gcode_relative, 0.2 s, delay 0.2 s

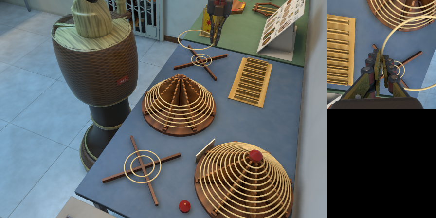R 437 343 249, 0 1 -100, -82 -57 -1, 3. Base. Camera 987 -455 825, -50 46 -73, 67 74 0

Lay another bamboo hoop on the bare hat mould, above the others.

G91 G1 X18.9 Y-42.9 Z-0.2 A0.0 B0.2 C3.7 S0.0
